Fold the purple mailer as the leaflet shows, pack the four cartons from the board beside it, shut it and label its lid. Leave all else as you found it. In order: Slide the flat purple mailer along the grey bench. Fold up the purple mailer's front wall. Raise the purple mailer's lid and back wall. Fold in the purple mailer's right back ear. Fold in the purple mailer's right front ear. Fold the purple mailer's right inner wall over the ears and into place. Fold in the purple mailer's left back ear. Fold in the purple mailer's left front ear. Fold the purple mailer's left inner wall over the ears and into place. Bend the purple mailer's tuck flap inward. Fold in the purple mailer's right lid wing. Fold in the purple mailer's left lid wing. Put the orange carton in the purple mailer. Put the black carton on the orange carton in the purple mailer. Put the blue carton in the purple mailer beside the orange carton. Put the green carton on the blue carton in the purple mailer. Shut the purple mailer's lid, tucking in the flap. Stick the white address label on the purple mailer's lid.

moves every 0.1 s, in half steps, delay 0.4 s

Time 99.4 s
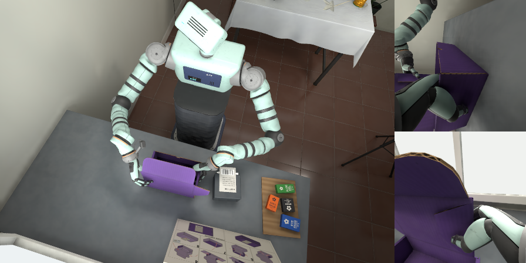C564 R467734302573565479472500404002t511529603i518543604m504544603e421738398 L517763310488582444599503484003t507472603i518457604m504455605e610740358

R499502504t499500500i499500500m499500500 L499502502t500501500i499500500m499500500
R494502504t499499500i498501500m500501500 L499500502i500499500m499499500
R490500505t499499500i499502500m500502500 L502496501t501501500i501498500m500498500
R469496508t500499500i500502500m500502500 L500492500t501501500i501498500m500498500
R443490515t500498500i500503500m500503500 L499490502t501502500i500497500m500497500
R424492531t501492500i500512500m500511500 L503470514t502508500i500489501m500488499
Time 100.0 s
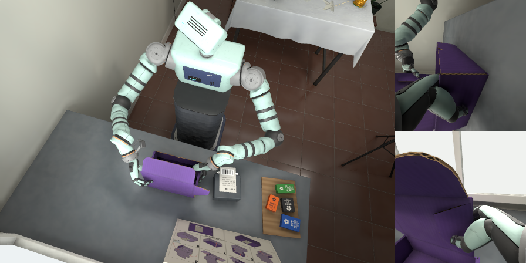C564 R466734302573565479472500404005t512528604i519544604m504545604e421738399 L517763311488582444599504484005t507474603i517457604m504455606e610740358

R416498552t501486500i500519500m500517501 L507438533t503512501i500483501m500484499
R458502585502496518500t501482500i500521500m499520501 L508420537t504516501i500479501m500481500
R527502621506488547500t501484501i500518501m499518501e451482556 L508414529504498501500t503518501i500479501m500481500
R552504624509484561500t500490500e457464540 L521428506528486506500i500485500m500485500
R532504604511484557500e463452525 L537454480558470515500t501508500m500491500
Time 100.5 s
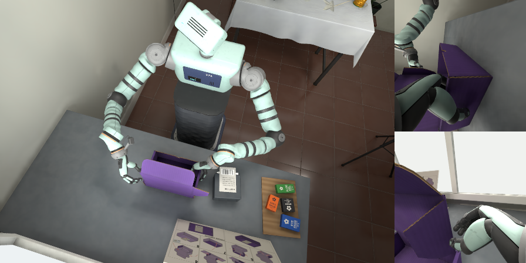C564 R453733307573565478472500404018t512522604i518552605m504553604e416737404 L517759312488582444599503484017t508478603i518449604m504447605e610739358

R526506574512486558500t500499500e478448496 L540474472566466518500t501503500
R540514547513488562500m500501500 L534484478556470515500
R573516521510488559500 L530488481553472513500
R608516498509488550500 L534490478555470514500
R628516484507490543500e596476374 L534492477556470515500
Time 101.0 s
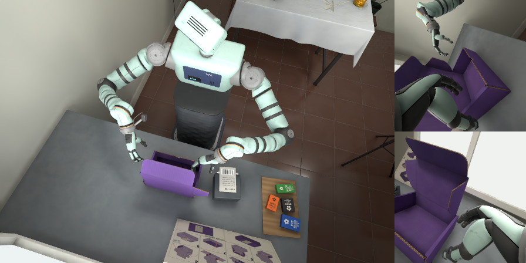C564 R455736335540591489483495402056t512505604i518573606m503573605e403731418 L523742315488594467599513501060t512497605i518425605m504424605e615726354

R630516478505490538500e616480385 L535496475555472514500
R594512484503492527500 L524498481539480510500
R540502496 L508496495518490504500
R505498504 L499496504
hold
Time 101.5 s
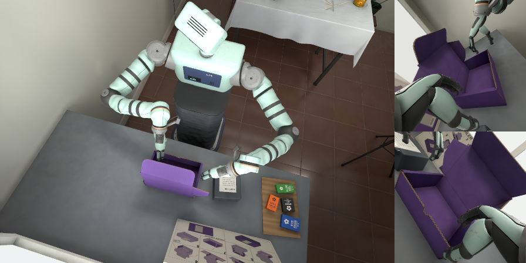C564 R479742337493600498495498400057t512504605i518573606m503574605e415720395 L531740310477596514592516536061t513498605i518424605m504424605e618721354

hold
hold
R501496503
R500494504 L500498504
R500492506
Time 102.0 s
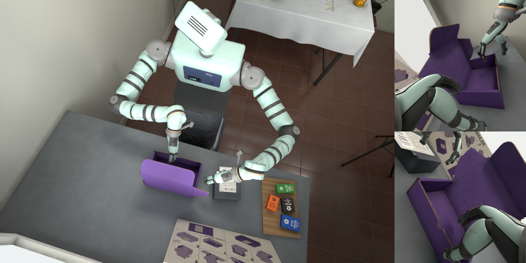C564 R487743336484599499498499400057t512504605i518573606m503574605e426717385 L533739309473593525588514545061t513498605i518424605m504424605e619720354

hold
L501496503
hold
R499496502
R499510502t500495500i499506500m500505500 L502492494503494503500
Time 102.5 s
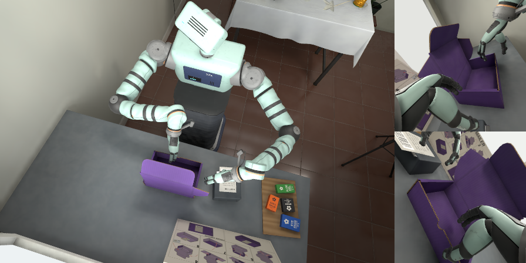C564 R488743336485599499498499400057t512504605i518573606m503574605e426717385 L534740309473593525588514544061t513498605i518424605m504424605e619721354

R502546501500502500500t500490500i499511500m500511500 L512480479514476509500
R503574499t500486499i500512499m500515500 L518474464522458517500
R500578496i500510498 L518474453525452520500
R496570492 L514478450525452520500
R495554490 L508484450523454517500
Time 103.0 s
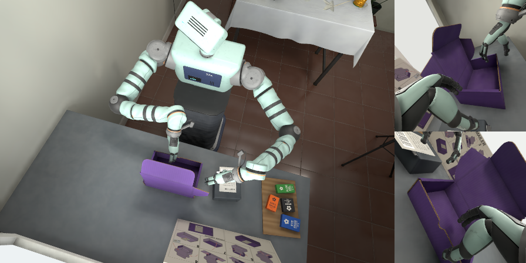C564 R488744336485599499498499400059t512504605i518574606m503575605e426717385 L534739308472592525588514546061t513498605i518424605m504424605e619720355

R496540492 L501488445523454517500
R498530499 L492488431525450520500
R499522502 L481498418525452520500
R499514504 L469520412520460516500
L453530427514470509500
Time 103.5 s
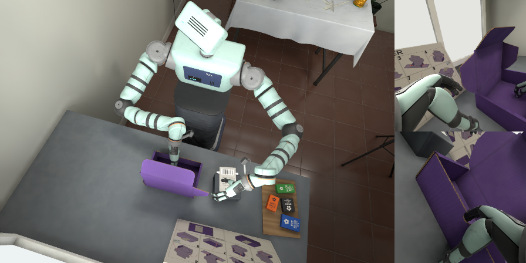C564 R487764333484599500497499400081t512490603i518589604m503589605e428730389 L538733293443578527554511583061t513498605i518424605m504424605e622719356

L427518473
R497510501504502500500 L423502507
Rt501500500m502500502 L455496513496500499500
Ri501500500 L487498506
Rm502499502
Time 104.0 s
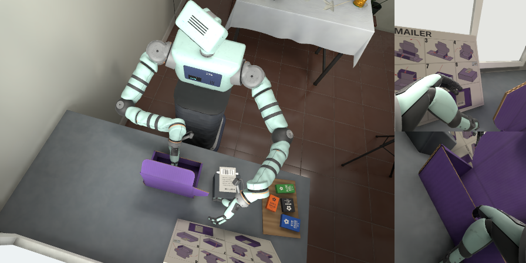C564 R488767333484599497497496400081t512490603i517590604m502590604e428732391 L529736273425564517521499598061t513498605i518424605m504424605e610720349

R497510501i501499500
hold
hold
L496496500
Rt502501500i500498500
Ri500496501m502499502
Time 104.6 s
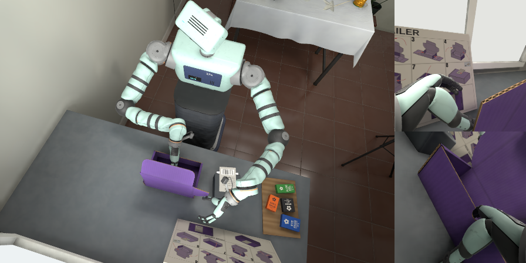C564 R487767333484599496496496400081t512489603i518589604m503590605e428733390 L521736275425564516521500598061t513498605i518424605m504424605e605721347

Ri500495501
Ri500494502
Ri499493502
Ri499492502
Rt500502500i499492502
Ri499491502m502500501
Rt500502500i500491502
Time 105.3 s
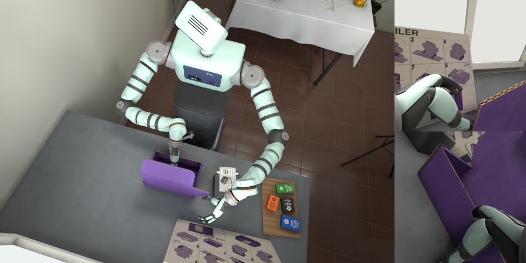C564 R487767333484599496496495400081t514489603i518586604m503590605e428733390 L521736275425565516521500598061t513498605i518424605m504424605e605721347

Rt500502500i500490502
Rt501503500i500489502
Rt500503500m502501500
hold
L502498518
L504500542
Rm502501500 L506504553
Rm502501500 L502504556
L493504553
L487504546502500501500t501505499
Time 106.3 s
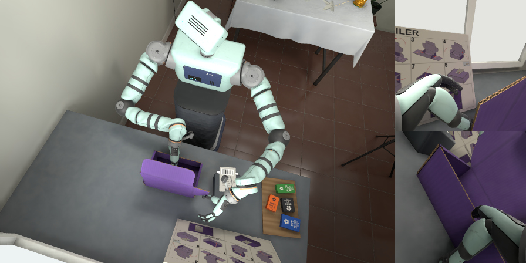C564 R488767333484599496496495400081t513493602i517584605m504589606e428733390 L521736278425565516521500598061t513498605i518424605m504424605e606721348

L489500530t501507499
Rm500501500 L493498512t501508499
Ri501490502m500500499 Lt501508499
Rm499500499
Lt501506500
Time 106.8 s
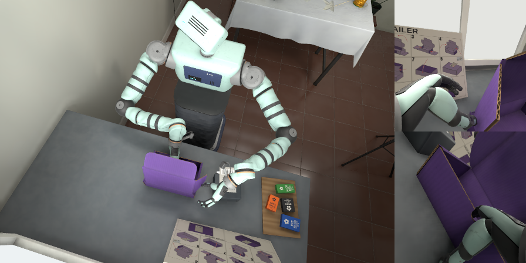C564 R488767333485599496496495400081t513493603i517584605m505590606e428733390 L521738290425564515520500598056t512493605i518424605m504424605e615721352

Rm499500500
Ri502490502
Lt502503500
Lt502502500
hold
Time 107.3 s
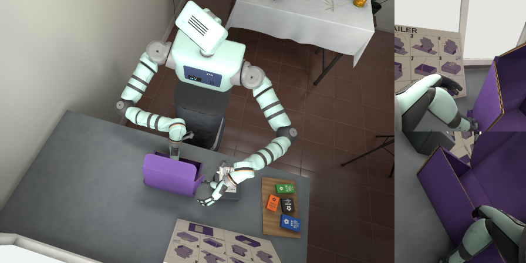C564 R488767333485599496496496400081t513493603i517584605m504590605e428733390 L520738291425564516520500598062t512498604i518424605m504424605e616721353

Lt502501500
hold
L493496506t500496500i500506500m500505500
L487492512t500495500
L475490514i500506500m500505500
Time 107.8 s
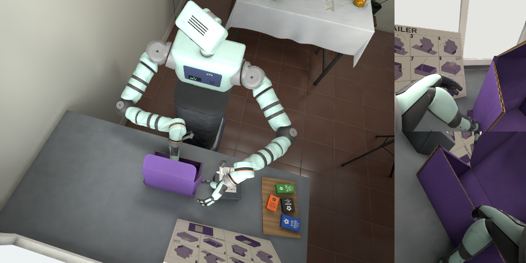C564 R488767333485599496496496400081t513493603i517584606m504590605e428733390 L520738291425564516520500598063t513500605i518424605m504424605e616721353

L464488510t501496500i500506500m500505500
Ri502490502 L459488506t501495500i500506500m500505500
L459488502i500505500m500505500
L461490502t502495500i500505500m500505500
L467490509t502495500i500505500m500505500
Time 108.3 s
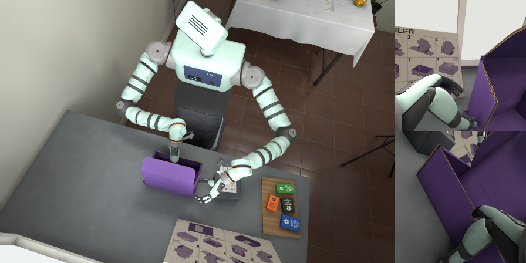C564 R488767333485599496496496400081t513493603i517584606m504590605e428733390 L517736293425564516521500598053t511495604i518430605m504429605e615721352

L474492514t502495500m500505500
Ri503490501 L481494512t502495500i500502500m500505500
L485496511t502500500i500499500m500505500
L490498509t503494500i500504500m500502499
Ri502490502 Lt504478496i499514497m500507497
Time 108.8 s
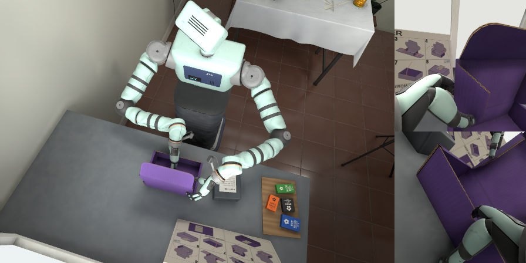C564 R488767333485599496496495400081t513493603i517584606m504590605e428733390 L507734295425564516520500598040t510490604i518437605m504436605e608721349

Ri502490502 L496498499t505463488i499524492m500512495
L498498495t505462485i499525490m500514495
L498498495i500522490m500514495
L500496496t502482491i500522490m500514496
L502498494t502482491
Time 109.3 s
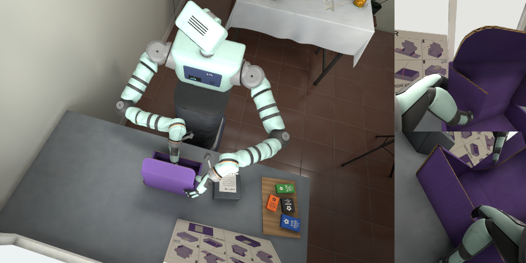C564 R487766333485599496496495400081t514493603i518584605m504590605e428733390 L505734297425564516520500598026t512480604i517443605m504441604e606721348

L502498494t503480490i503523490m501513496
L500500494t503477488i501523489m502514495
L498500493
Ri501490502 L498500495t501482492i500518492m501511496
L497500497t501478489i499519490m500511495
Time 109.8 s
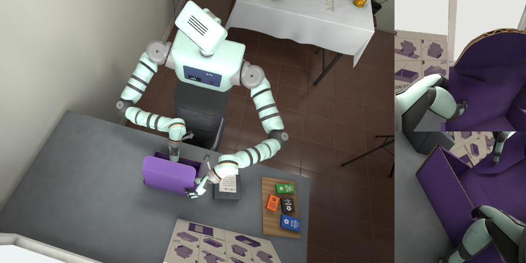C564 R487766333485599496496495400081t514493603i518584605m504590605e428733390 L504733295425564516521500598002t512466601i516453603m502451603e605721348

L499500497t502474487i499521488m499512494
L498500499t502472485i499522487m500513493
Rt500501500 Lt502470484i498524486m500515493
Lm503515492
hold
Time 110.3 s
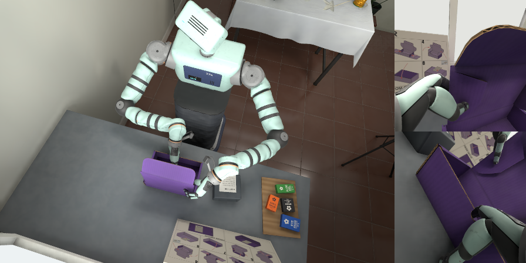C564 R487766333485599496496496400081t513493603i518584605m504590605e428733390 L504733294425564516520500598001t513468602i518454604m505453604e604721347

hold
hold
hold
Lt501470483i498524486
hold
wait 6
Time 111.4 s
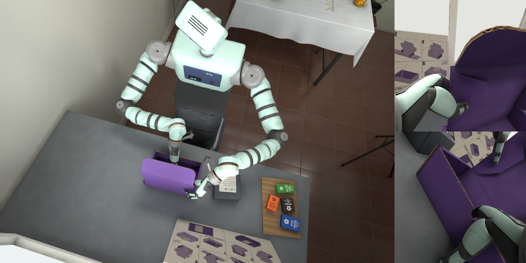C564 R488767333485599496496496400081t513494602i518584605m504590605e428733390 L504733294425564516520500598001t512468602i518455604m502454605e604721347

Ri501490502 Lt500470483i498524485m502515491
hold
hold
hold
hold
hold
Lt499471484
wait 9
Rt499505502i501486503m500495500 L500504500t498484494i499513494m500508496
L503506499t501500500i500501500m500501500
Rt499505502 L507506498t500501500i500499500m500499500
Rt499504500 L517504496t500501500i501498500m500498500
L540498489t499501499i500498499m500498499
R496508505t499503500i501488502 L568492483t499501499i500498499m500498499
R499480508 L596496476t500508500i500490500m500490500
R500444513t500502501i501489502 L617504471500498500500t500515502i500484501m500485501
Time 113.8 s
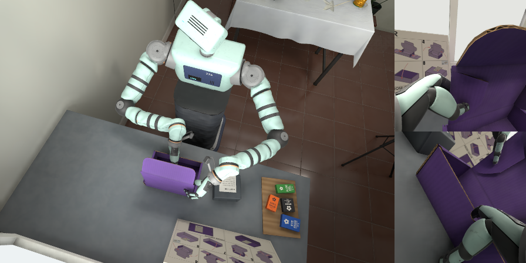C564 R488766333485599497496496400078t513494604i518583606m504586605e428732390 L505734293425564516520500598004t513470603i517454605m503453605e605721348

R492394516500504489500t500497501i500501500 L628508473501490496500t501519502i500480501m500482501
R475368521496506477500i499510498 L631510481503482493500t501520501i500481500m500481500
R424398525494502464500t501496500i499511497 L629512486505472487500t501518500i500483500m500483500
R374446530497498452500i499508498e385518619 L625514487506462483500t500512500
R348472529499496451500e391530647 L616516492508452478500
